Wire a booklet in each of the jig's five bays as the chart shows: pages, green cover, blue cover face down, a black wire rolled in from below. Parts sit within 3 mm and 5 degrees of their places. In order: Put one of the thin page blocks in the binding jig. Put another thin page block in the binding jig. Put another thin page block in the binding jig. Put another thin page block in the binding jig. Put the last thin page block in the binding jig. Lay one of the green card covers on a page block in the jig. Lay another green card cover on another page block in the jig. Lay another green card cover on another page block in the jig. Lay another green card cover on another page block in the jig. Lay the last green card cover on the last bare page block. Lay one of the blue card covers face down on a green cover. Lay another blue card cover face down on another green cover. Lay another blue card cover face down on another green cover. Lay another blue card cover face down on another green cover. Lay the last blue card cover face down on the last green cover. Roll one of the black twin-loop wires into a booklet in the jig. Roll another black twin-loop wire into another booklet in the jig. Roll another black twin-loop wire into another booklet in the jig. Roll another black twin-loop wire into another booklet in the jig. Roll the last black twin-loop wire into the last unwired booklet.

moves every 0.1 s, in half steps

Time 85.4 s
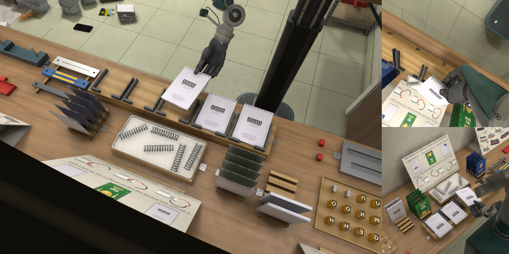C560 R502667398447510416500599512001t517539624i522557626m504554625r488552622l473551608e488582473

R465560523487468509500
R479542512491482505500
R492520503
hold
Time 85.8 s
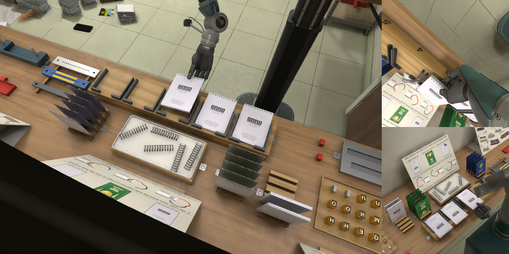C560 R496677401462502408494600504001t516539624i522557626m504554625r488552622l473551608e489584475

hold
R502506501501502503500
R502514501502502505500
R502522501504504506500
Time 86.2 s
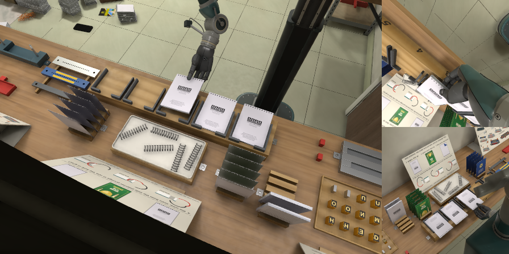C560 R496678401461502408492600505001t516539624i522557626m504554625r488552622l473551608e489586473

R502528501504504506500
R503530499501502503500t499540476
R500526496499502497500
R498518490499502493500
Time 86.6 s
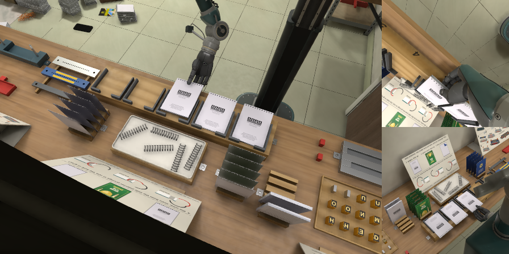C560 R496685401459503409491599507001t516539624i522556626m504555625r488552622l473551608e490591470

R497510488500500491500
R499502488501500494500
R499500493500500496500t499531484i498479490m501492496r500495498
Rt499511496i499493498m500497499r500498499
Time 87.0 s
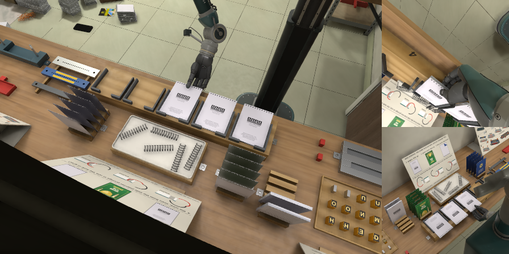C560 R495686398459505409495600507001t515539624i522556626m504555625r488553622l473551608e490591470

Rt501500500i500501500m500501500r501500500
Rt501499500i501502500r501501500l500502500
Rt500499500i501502500m500502500r500501500l500503500
Rt500499500i500503500m500502500r500502499l500503500
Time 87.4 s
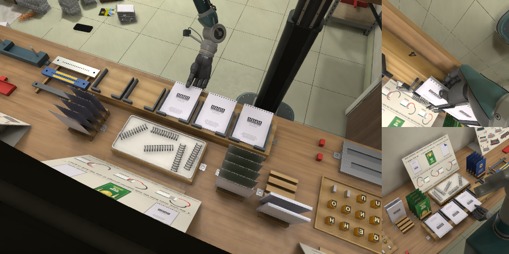C560 R495686398459505409496600507006t516536624i522558626m504557625r488555622l473553608e490591470

Rt499495500i500506500m500506500r500507499l499507500
Rt499493500m500506500r500507499l499508501
Rt499495500i500503500r500509500l499509501
Rr500504500l500507501
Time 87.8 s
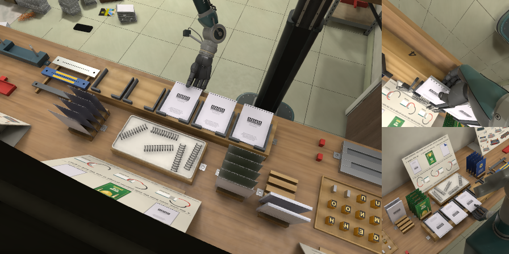C560 R495686398459505409496600507018t515530624i522564626m504563625r488563621l472561609e490591470

hold
hold
R504498506
R508498515
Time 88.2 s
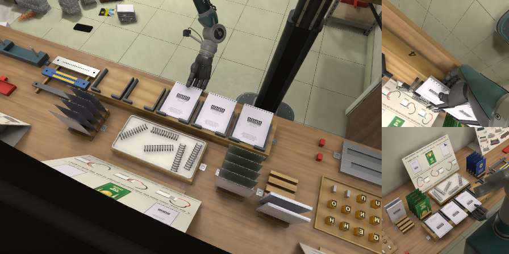C560 R495686398459505409496600507019t515530624i522564626m504563625r488564621l472565609e490591470

R513498528i499500500e498494504
R517496539500502500500
R524484538499504497500
R533470529497510492500t500501500i500498500r500498500l500498500
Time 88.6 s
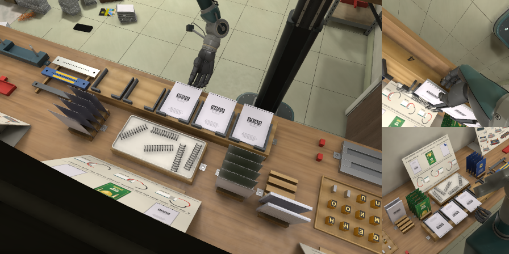C560 R498685405458505409497600507019t515530624i521564626m504563625r488564621l472566609e490589472

R546448497490526480500t500507498i500495498m500498499
R558430463484540468500t500502500i500498500m500498500
R566428436481550460500t500507498i500496499m500498499
R571436421480554455500t501513496i500493498m500497499
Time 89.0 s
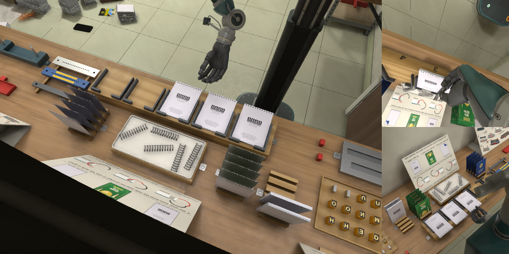C560 R509672400437508423519598494012t515534624i521560625m504562625r488563621l472564609e489589471

R572444410479556452500t500498500i500501500m500500501
R570450405478558454500t500494502m500501501e516548417
R569454402478558454500m500501501
R568458400478556454500
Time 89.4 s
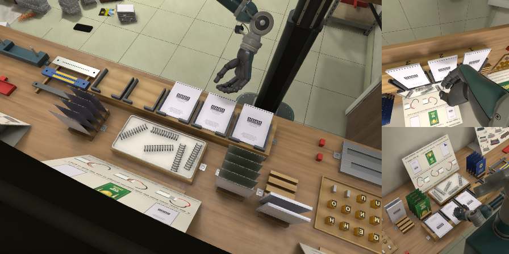C560 R523662381415525453544583465013t515533624i521561625m504561625r488563621l472564609e494600453

R566462399478556454500
R565462396478556454500
R562464394479556452500
R558468393479556452500e559530413
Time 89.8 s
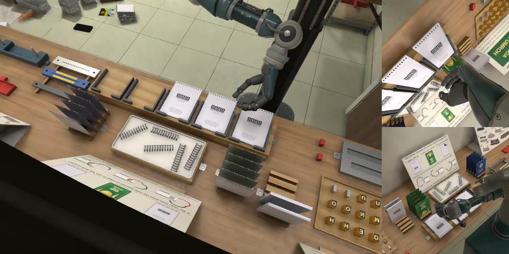C560 R537655359416551484547557433014t515533624i521561625m504561625r488563621l472564609e505611433

R554470391478556454500
R553474390478556454500
R551478389478556454500
R546480389478556454500
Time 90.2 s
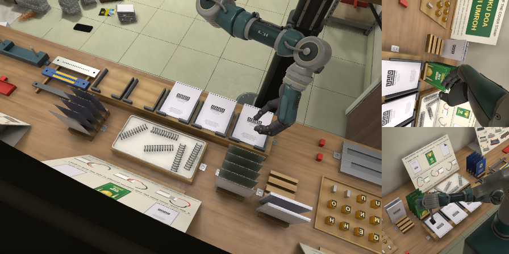C560 R549650336437577507528531409014t515533624i521561625m504561625r488563621l472564609e520616416

R545484388478556454500
R540488388475556455500
R535494386475556455500
R530502386477556456500e571482443
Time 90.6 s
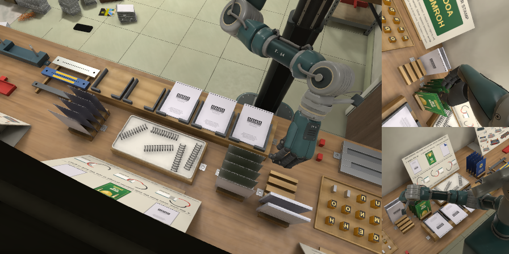C560 R559648311473596513493511401014t515533624i521561625m504561625r488563621l472564609e538616402

R522512389479550461500e567472443
R516518397480542468500e557460445
R508520424485528480500e536456457
R501518452491514491500e517460468
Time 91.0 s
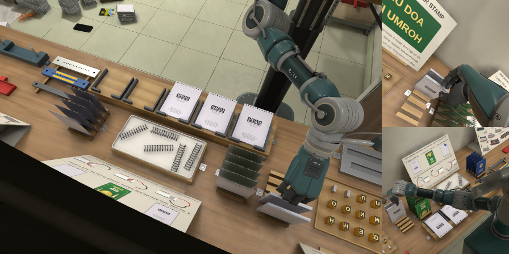C560 R564652289502600505464506407014t515533624i521561625m504561625r488563621l472564609e550608391

R497510479
R495502496497500501500
hold
hold
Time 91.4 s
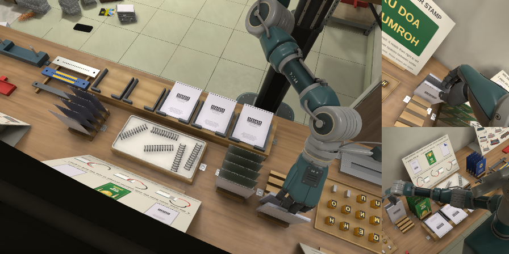C560 R564654286503600503463504407014t515533624i521561625m504561625r488563621l472564609e550605389

hold
hold
R504506502
R504514502e500494496
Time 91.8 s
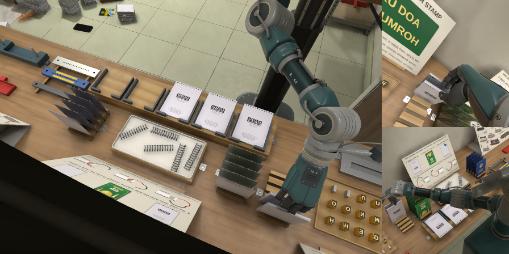C560 R564655286503600503463504407014t515533624i521561625m504561625r488563621l472564609e550606389

R505524503500502500500e498492495
R505532504e500492496
R507532508e500498500
R506524512e496502503
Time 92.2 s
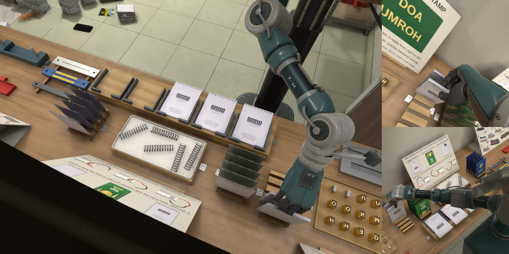C560 R565660287503600503462504408014t515533624i521561625m504561625r488563621l472564609e550605389

R506516512e495502502
R504512511e496498500
R504506506e498498499
Rm500502500e503498499
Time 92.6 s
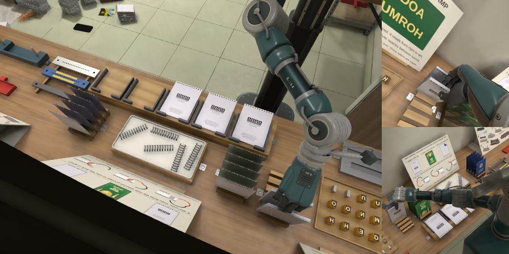C560 R565663288503600503462504408013t515533624i521561625m504560625r488563621l472564609e548605389

hold
Rt500503500i500498500m500498500r499498500l500497500
Rt500505500i500496500m500496500r499496500l500494500
Rt500505500i500496500r500496500
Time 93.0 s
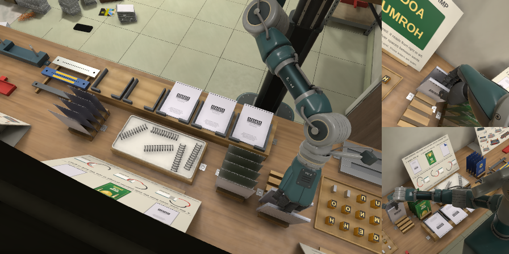C560 R565663288503600503462504408008t515536624i521559625m504558625r487560621l472560609e548606389

Rt500505500i500495500m500496500r500495500l500494500
Rt499500500i500495500m500495500r500495500l500494500
Rt500502499i500499500m499500500r500494500l500497500
Rt502519493i500492497m500497498
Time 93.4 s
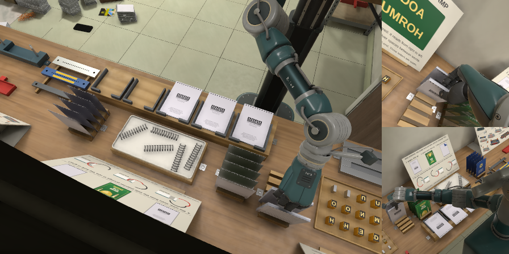C560 R565663288503600503462504408006t515535625i521556626m504556625r487554622l472554609e548606389

Rt505536483i499485493m500494496
Rt506544474i499479489m501489494r501493497
Rt506542474r501492496
Ri499477488m501488494r502491496l501497499
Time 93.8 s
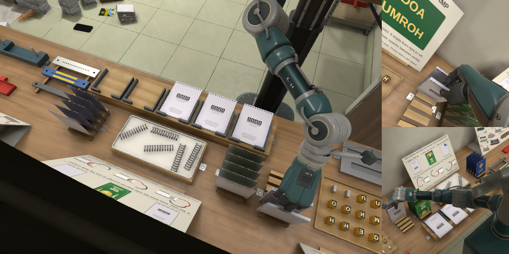C560 R565663288503600503462504407002t515539624i519556625m504556625r487555622l472555610e548606389

R502498501499502502500
Rt506541475
Rr501492496
R504496502
R503488504
